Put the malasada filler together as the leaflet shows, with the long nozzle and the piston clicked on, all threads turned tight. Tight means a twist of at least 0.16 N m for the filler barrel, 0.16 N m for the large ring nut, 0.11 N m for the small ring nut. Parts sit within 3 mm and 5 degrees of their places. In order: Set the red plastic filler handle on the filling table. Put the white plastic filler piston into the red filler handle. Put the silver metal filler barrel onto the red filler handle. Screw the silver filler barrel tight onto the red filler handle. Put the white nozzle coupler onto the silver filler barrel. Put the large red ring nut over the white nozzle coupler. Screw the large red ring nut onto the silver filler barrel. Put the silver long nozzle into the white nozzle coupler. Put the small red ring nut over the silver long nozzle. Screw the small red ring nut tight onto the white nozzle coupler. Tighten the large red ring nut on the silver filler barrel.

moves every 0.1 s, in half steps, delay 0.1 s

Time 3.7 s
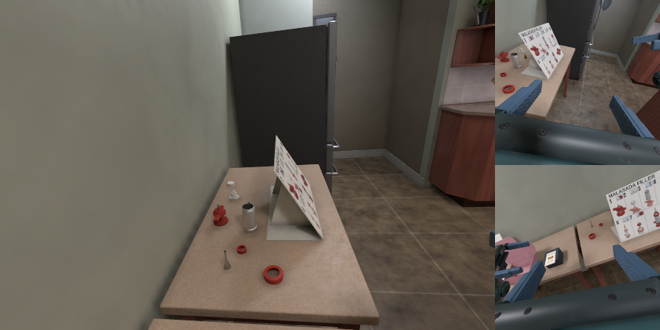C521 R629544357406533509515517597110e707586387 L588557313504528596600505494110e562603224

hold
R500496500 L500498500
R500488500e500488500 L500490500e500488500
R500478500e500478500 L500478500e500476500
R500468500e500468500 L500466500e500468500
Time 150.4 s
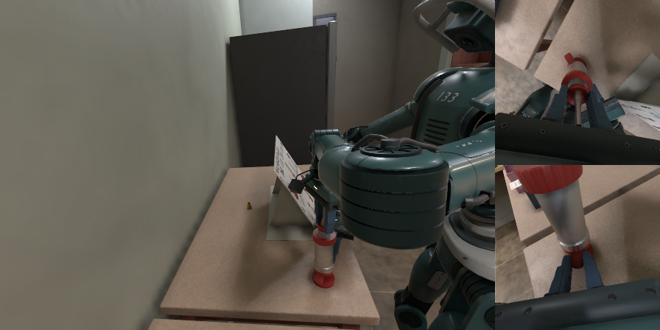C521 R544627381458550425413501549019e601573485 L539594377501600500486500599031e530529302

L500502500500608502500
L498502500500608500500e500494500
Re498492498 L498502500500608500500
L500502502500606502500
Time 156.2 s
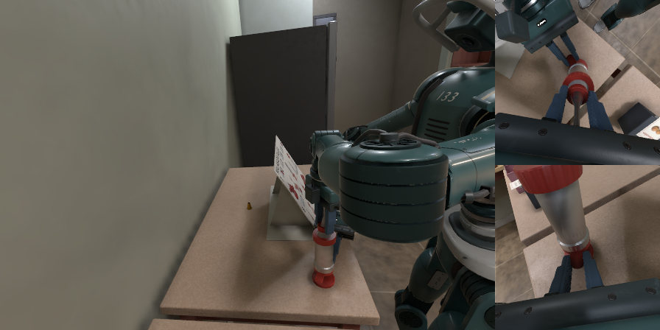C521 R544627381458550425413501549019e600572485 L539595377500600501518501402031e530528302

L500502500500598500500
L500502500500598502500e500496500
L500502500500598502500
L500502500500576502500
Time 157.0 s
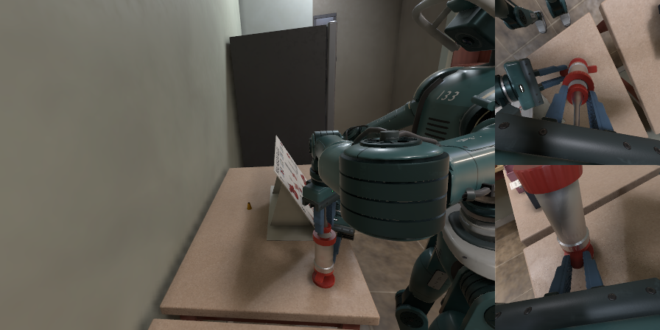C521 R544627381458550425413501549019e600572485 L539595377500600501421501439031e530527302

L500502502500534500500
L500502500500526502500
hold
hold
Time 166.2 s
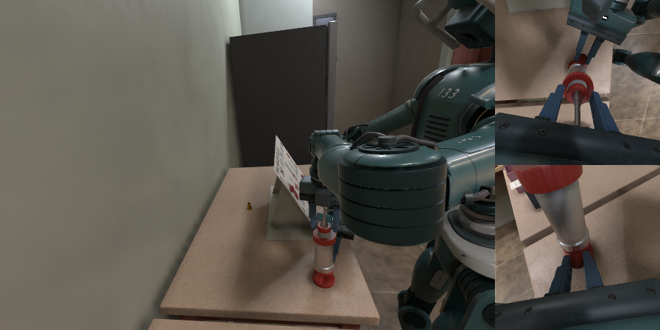C521 R544627381458550425413501549019e601571484 L539595377500600500594500467042e530528302

L500500500500460500500
hold
hold
L502500500500502500494
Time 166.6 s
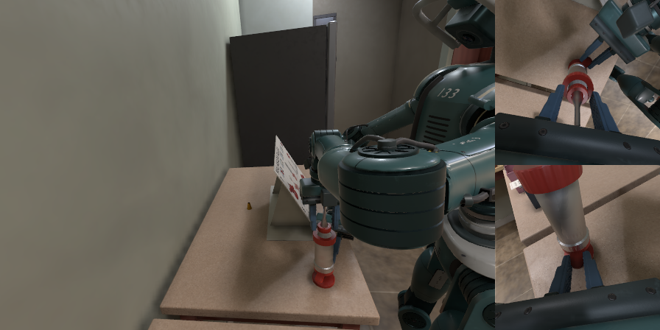C521 R544627381458550425413501549019e601571484 L538595377500600500600500495042e530529302

hold
L500500500
L498500500500500500494
hold
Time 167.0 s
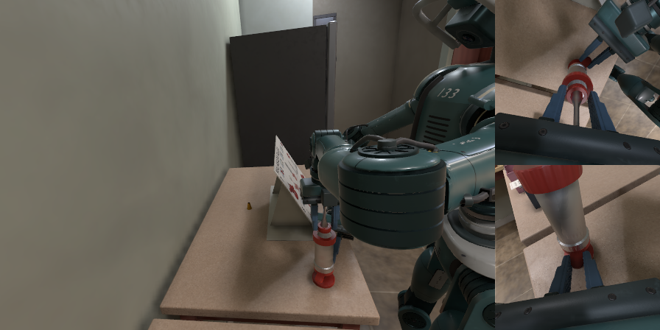C521 R544627381458550425413501549019e601571484 L539595377500600500600500494033e530529302

L500500500500500500494
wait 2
L500500500500518500500e500490498
L500502500500550500500
L500502500500570500500
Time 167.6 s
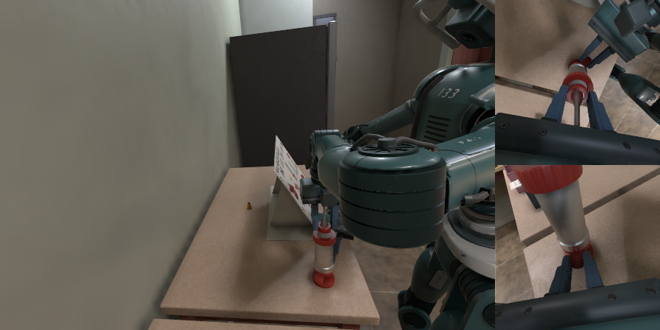C521 R544627381458550425413501549019e601571484 L539595377500600500599500489032e530528302

L500502500500576500500
L500502500500560500500
L500502500500530500500
hold
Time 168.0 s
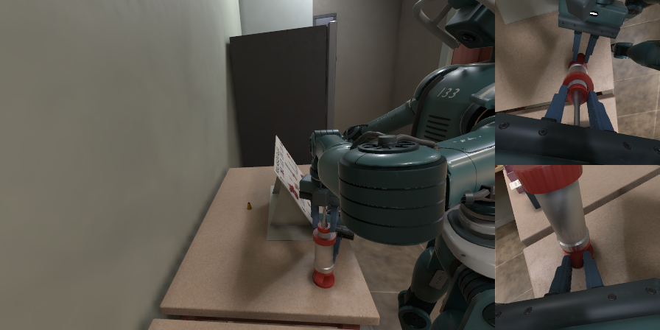C521 R544627381458550425413501549019e601571484 L539595377500600500581500442032e530528302

hold
L500502500500532500500
L500502500500566500500
L500502500500576500500e500494498
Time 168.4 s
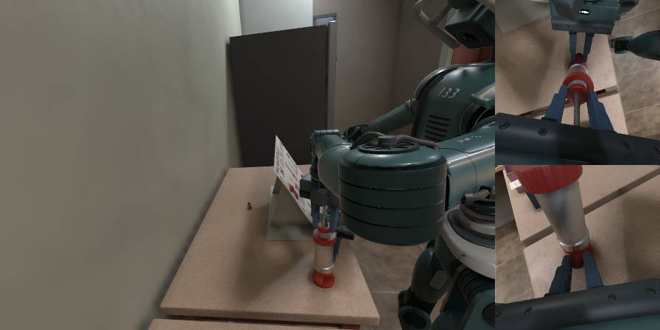C521 R544627381458550425413501549019e601571484 L539595377500600500572500431032e530529302

L500502500500572500500
L500502500500544500500
hold
L500502500500502502500
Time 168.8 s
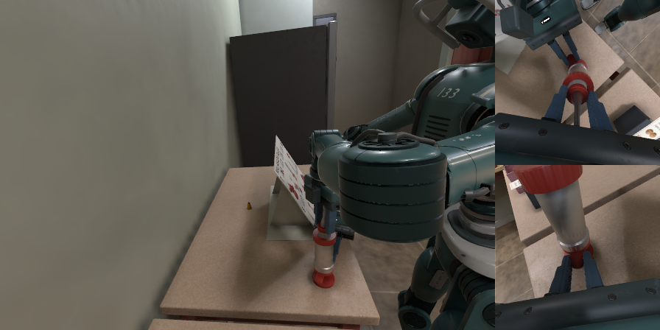C521 R544627381458550425413501549019e601572484 L539595377500600500532500405032e530528302

hold
hold
L498502500500518500500
L498502500500534500500
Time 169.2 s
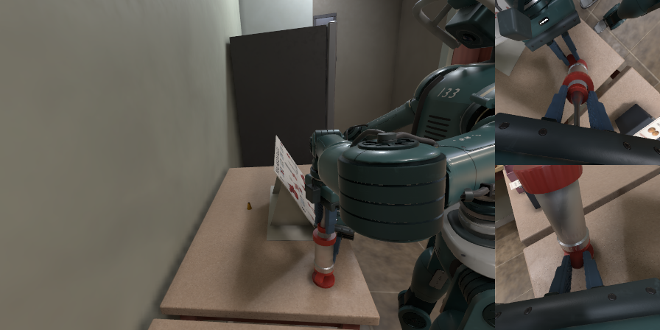C521 R544627381458550425413501549019e601572484 L539595377500600500531500405032e530528302

L500502500500524500500
hold
hold
L500502502500534500500
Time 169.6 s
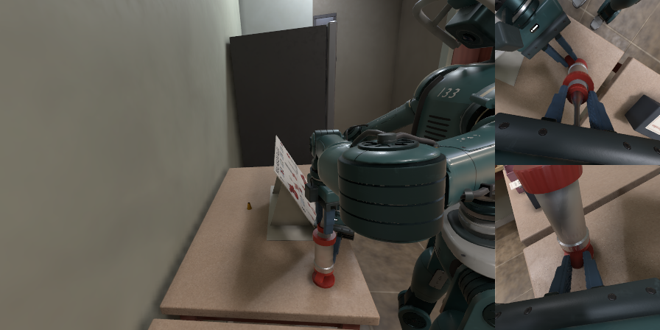C521 R544627381458550425413501549019e601572484 L539595377500600500514500401032e530528302

L500502502500562500500
L500502500502544500500
hold
hold
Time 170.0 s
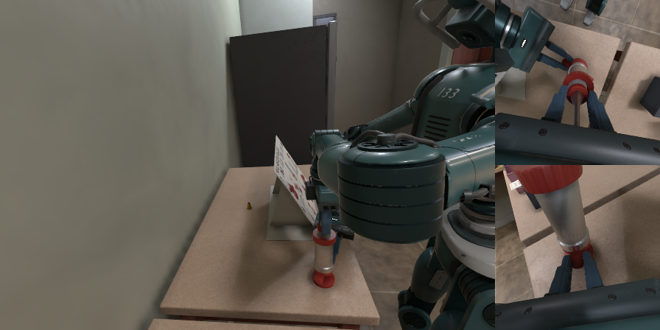C521 R544627381458550425413501550019e601572484 L539595377500600500485500401032e530528302

hold
L500502502500532500500e498494502
L500502502500560500500
L498502500500544500500
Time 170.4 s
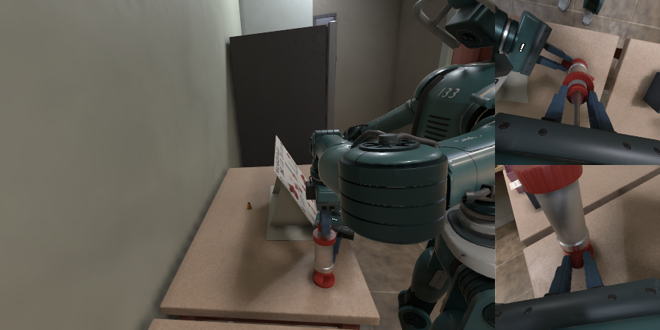C521 R544627381458550425413501549019e601571484 L539595377500600500474500403032e530528302

hold
hold
hold
L500502502500534500500
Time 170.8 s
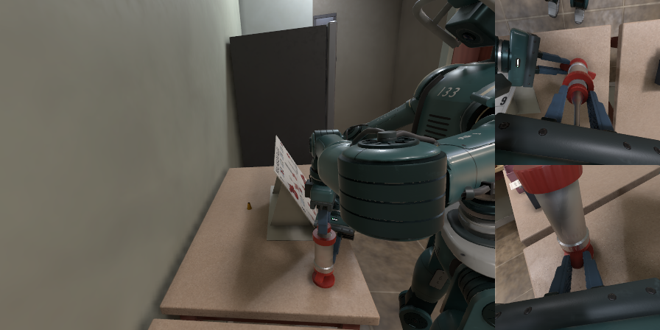C521 R544627381458550425413501550019e601571484 L539595377500600500456500410032e530527302

L500502502500566500500
L500502500500576500500
L500504500500572500500e500494500
L500504500502544500500
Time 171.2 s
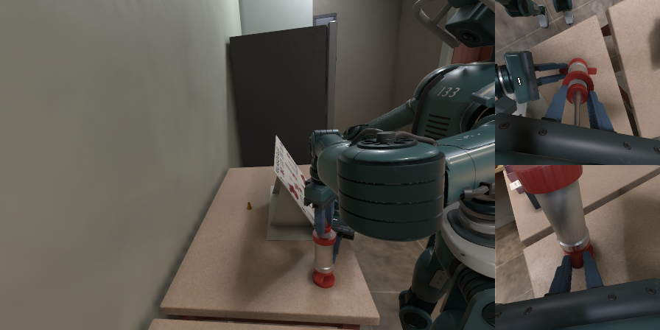C521 R544627381457550425413501550019e601571484 L539595377500600500425500434032e530528303

L500504502500516500500
hold
hold
L500500500502498500521
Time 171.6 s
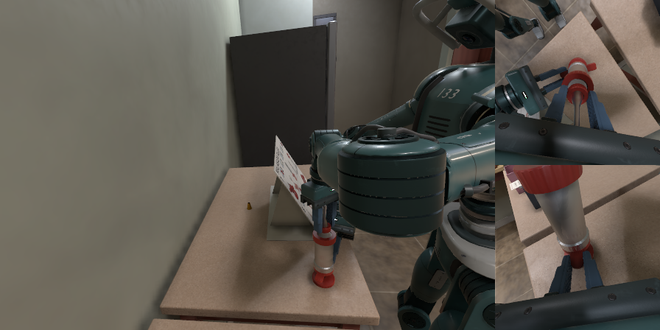C521 R544627381457550425413501550019e601572484 L539595377500600500413500451032e530527303

L500496500
L500476500500500500500
L500454500
L500432500500498500500
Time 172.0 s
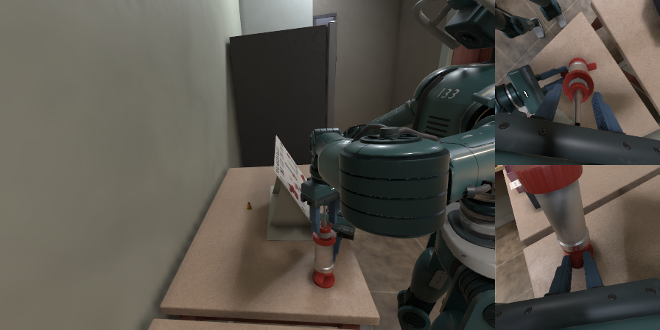C521 R544627381458550425413501549019e601572484 L539592377500600501413500451053e530526302

L500418498504488498508
L499432490515458493500
L498458480525426486508e543500424
L496480476530410479500e554514416
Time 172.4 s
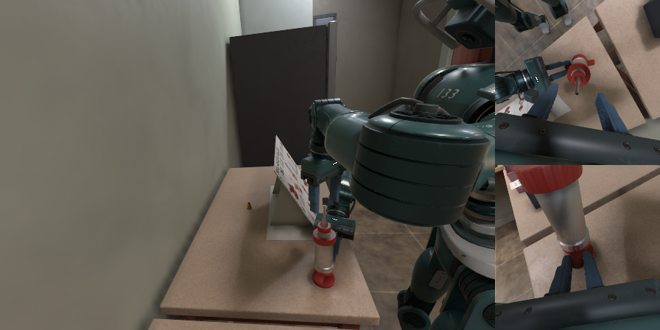C521 R544627381458550425413501549019e600572484 L538577376502600506421505439061e534521297

L496494478530408473506e560526416
L496506478525408465500e561528426
L494514480522408462504
L496524484516408458500
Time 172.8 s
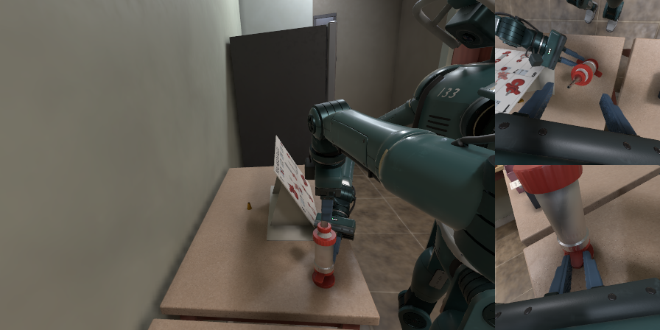C521 R544627381458550425413501549019e601571484 L538575371509595531483532407075e546526279

L499536486512410453500
L497552488505412451500
L495562490501412450500
L497566494497418452500
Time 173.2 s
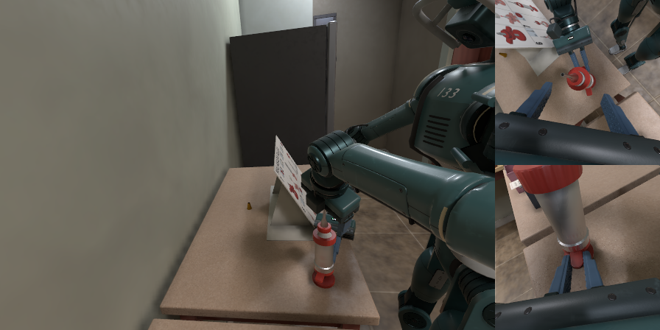C521 R544627381458550425413501549019e601571484 L537583368513587547557533424080e556531271

L499564494496428456500
L500550496497446466500
L500534498498464476500
L500518498499482488500
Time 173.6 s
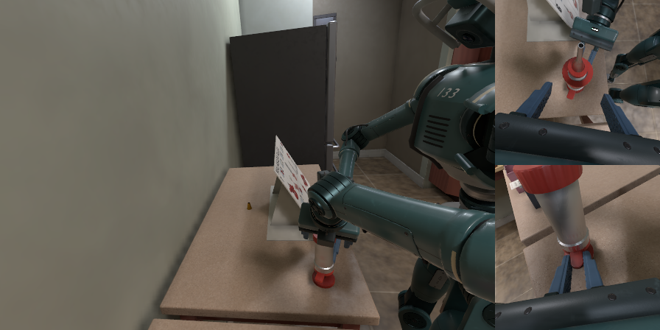C521 R544627381458550425413501549019e601571484 L537596367514584553594505467080e558533270

hold
L500500500
L500500500500500500500
L500500504
L504502516
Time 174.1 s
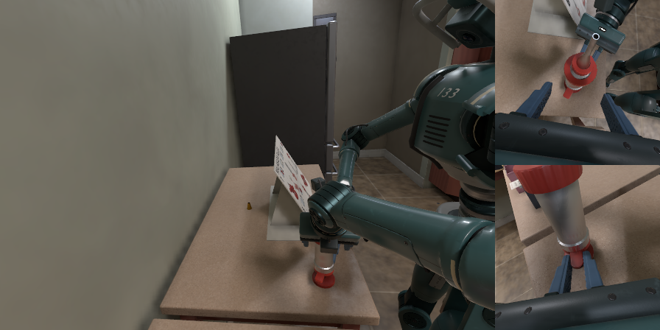C521 R544627381458550425413501549019e601571484 L537599366514583553597500475080e558533270

L507506529500500500497
L508510537
L508512539e463500530
L507510533e468498527
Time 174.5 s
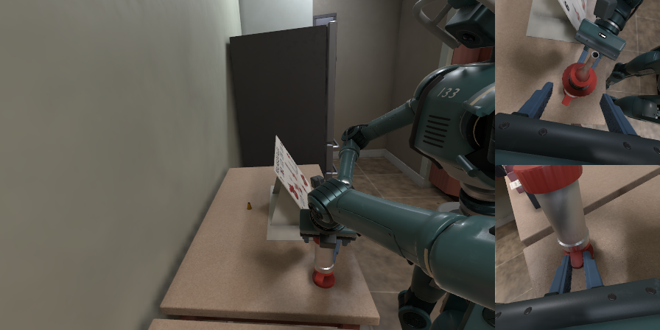C521 R544627381458550425413501549019e601571484 L538600372514583553597500475077e553534273

L504504522e480496518
L503502510e491498509
hold
hold
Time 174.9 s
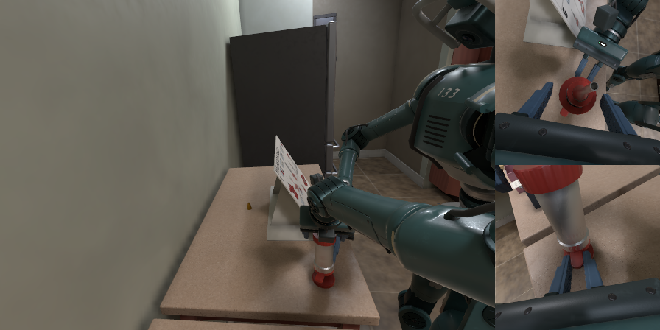C521 R544627381458550425413501549019e600571484 L539601377514583553597500475077e548533278

L500500500500500500495
hold
L500500500500500500495
hold
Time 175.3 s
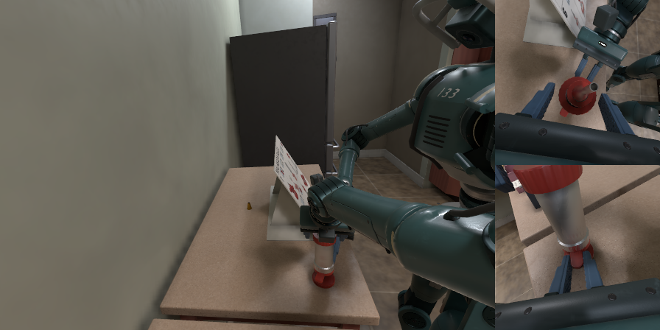C521 R544627381458550425413501549019e600571484 L539601377514583553597500475072e548533278

L500500500500500500495
hold
L500500500500500500495
hold
